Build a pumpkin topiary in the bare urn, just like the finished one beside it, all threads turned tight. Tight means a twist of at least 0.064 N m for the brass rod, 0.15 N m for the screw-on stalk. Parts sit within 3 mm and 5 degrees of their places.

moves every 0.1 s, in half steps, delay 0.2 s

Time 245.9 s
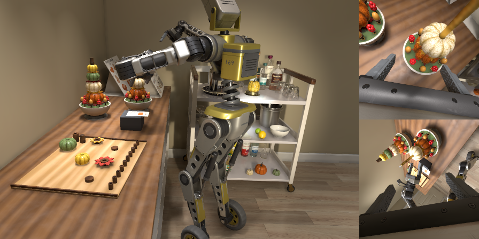C520 R477534687456565438565571528110e562525691 L439585619460580545570495571099e444544521

L476522391498468499500
L476522391500468500500
L478522392498470499500
L479524393498470499500
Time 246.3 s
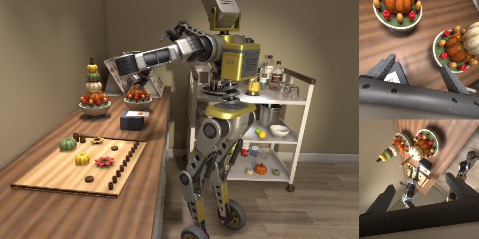C520 R477534687456565438565571528110e562525691 L433589595451580534552495585099e451535503

L480524391497468501500
L483522390497468501500
L486522390498470499500
L488522389498470499500
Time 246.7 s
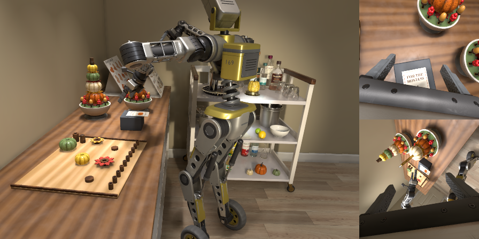C520 R477534687456565438565571528110e562525691 L429594571444580521530496595099e459522491

L491522388498468499500
L493524389498468499500e535458479
L496524389498468499497
L500522389498468499500
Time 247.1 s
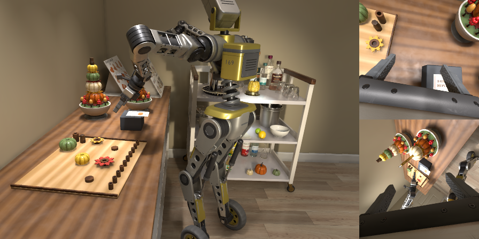C520 R477534687456565438565571528110e562525691 L426599546442581506507497600099e468510485

L503522388498470499500
L505522389498470499500
L505522389498470499500
L506522390497474501500
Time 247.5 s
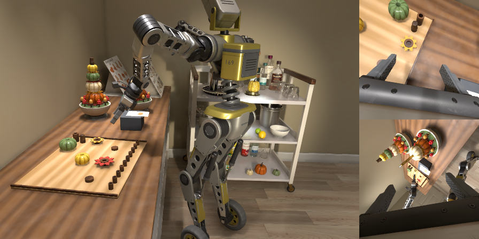C520 R477534687456565438565571528110e562525691 L426604521442581492483498599096e474503483

L508522391499478502500
L508524391500480500500
L508524391498480499497
L509526394498474499500
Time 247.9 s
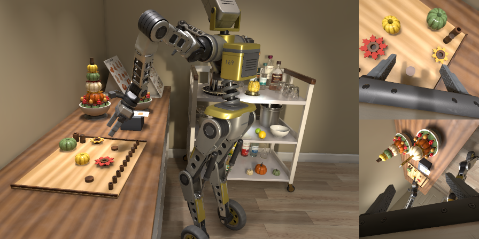C520 R477534687456565438565571528110e562525691 L428609497444581481465498594096e478501481

L510526399498470499500
L509522422498472499500
L506518446498474499500
L504512470500482500500
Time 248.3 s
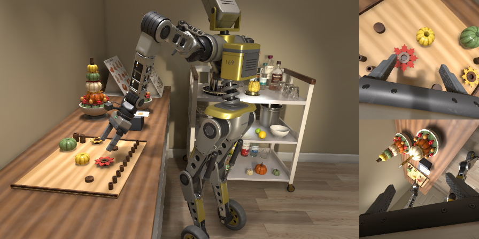C520 R477534687456565438565571528110e562525691 L430615474450581469447500585093e479503480

L502508485500488500500
hold
hold
hold
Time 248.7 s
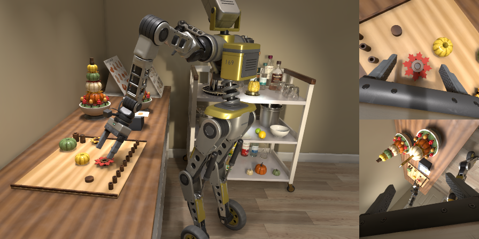C520 R477534687456565438565571528110e562525691 L430618468454581463437500577093e477505480

L499510502
L497520501
L497530501
L497536501
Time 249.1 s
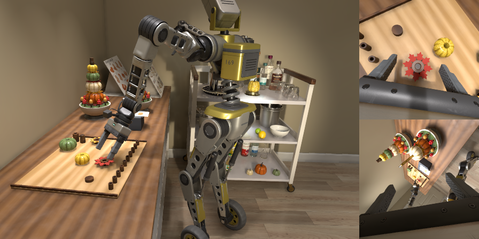C520 R477534687456565438565571528110e562525691 L430619468454581463437500578093e476507480

L499530502
L500520500
L500510500
hold
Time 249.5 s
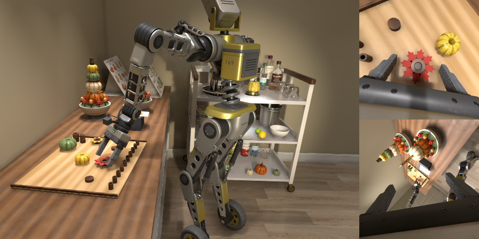C520 R477534687456565438565571528110e562525691 L430626468454581463437500578093e472512481

hold
L500500500500500500475
hold
hold
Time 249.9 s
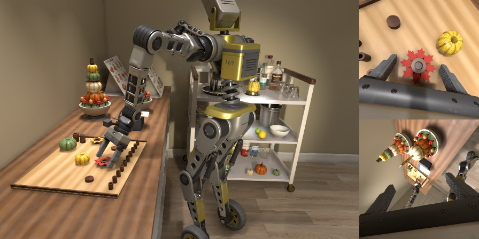C520 R477534687456565438565571528110e562525691 L430626468454581463437500578088e472512481

hold
hold
hold
hold
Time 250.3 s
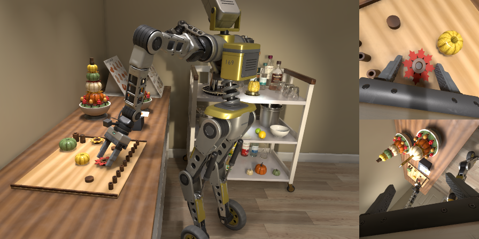C520 R477534687456565438565571528110e562525691 L430626468454581463437500578070e472512481

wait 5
L500486500
L499472506500502500500
L497464526500514500500
L494458550500524500500
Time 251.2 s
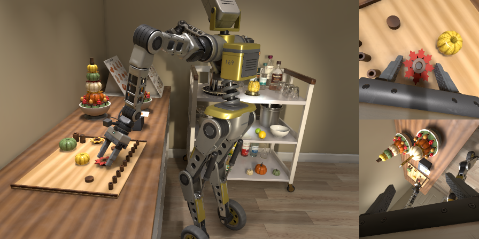C520 R477534687456565438565571528110e562525691 L430624468454581463437500578069e474510481

L491450571500526500500
L487446585500524500500
L489446591500522500500
L489446591500520500500
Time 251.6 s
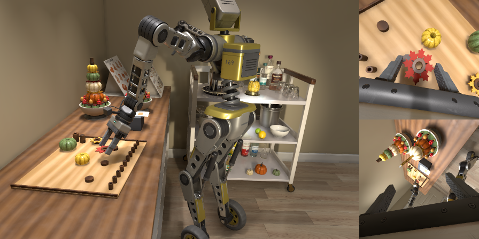C520 R477534687456565438565571528110e562525691 L428614481449581471451500587069e478502481

L488448592500516500500
L488448592500514500500
L488450592500514500500
L489450593500516500500
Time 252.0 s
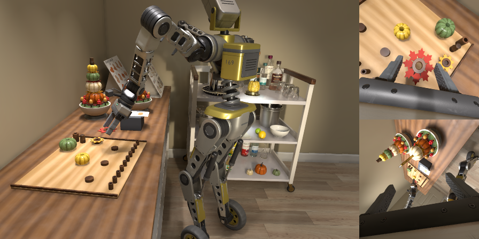C520 R477534687456565438565571528110e562525691 L426603501446581478463500593069e478496483

L491450594500520500500
L491452594502522501500
L490452596502522501500
L492454597500522500500
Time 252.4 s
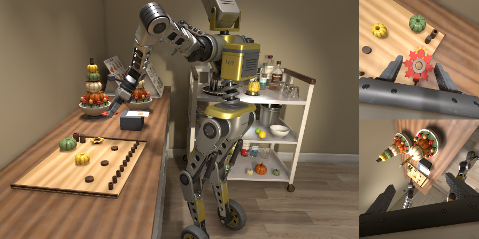C520 R477534687456565438565571528110e562525691 L423591522443581486476500597069e476496484

L496454597500522500500
L498456598500522500500
L498456598502522501500
L500458599502524501500
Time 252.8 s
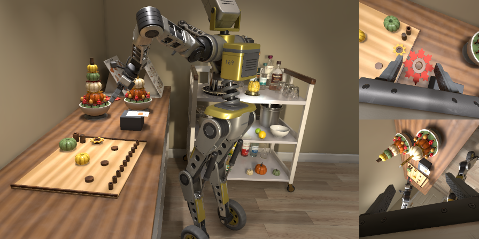C520 R477534687456565438565571528110e562525691 L422581544442581495493500600069e470502486

L502458599500524500500
L504460600500524500500
L506460601502526501500
L508462602502526501500
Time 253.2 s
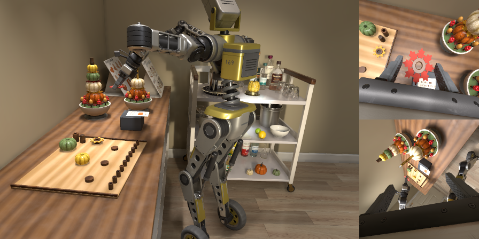C520 R477534687456565438565571528110e562525691 L423571565442581506511500599069e458521492

L510464601499524502500e446596600
L512466602499524502500
L516466604500524500500
L518468603500522500500
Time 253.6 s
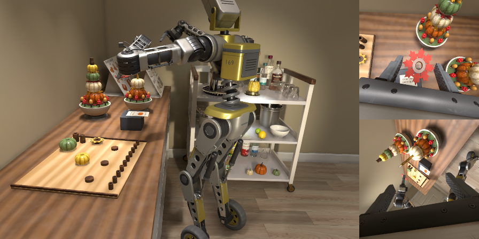C520 R477535687456565438565571528110e562525691 L425563588444581517530500596069e446541513

L518468603502520501500e474496600
L518468601502516501500e476468588
L518470601502516501500e483468588
L519472602501518498500e490466584
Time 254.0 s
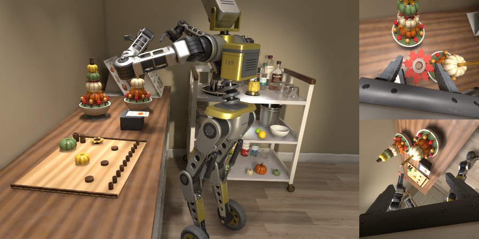C520 R477534687456565438565571528110e562525691 L429556611447581526545500590069e440542536

L519472602501522498500e498472582
L518472596502524501500e503478574
L515482578502526501500
L511490557500524500500
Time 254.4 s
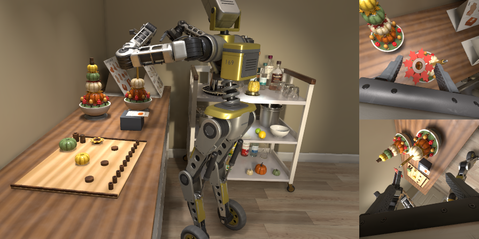C520 R477534687456565438565571528110e562525691 L433549633452581533557500582069e440535555

L507498532500518500500
L504502514502512501500
L501502503
hold
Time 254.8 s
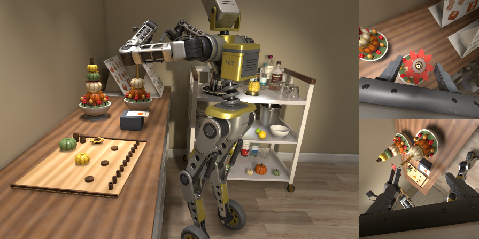C520 R477534687456565438565571528110e562525691 L435547644458581540569500572069e440535559

L500500500
hold
L500502500
L500512500
L500524500
L500532500
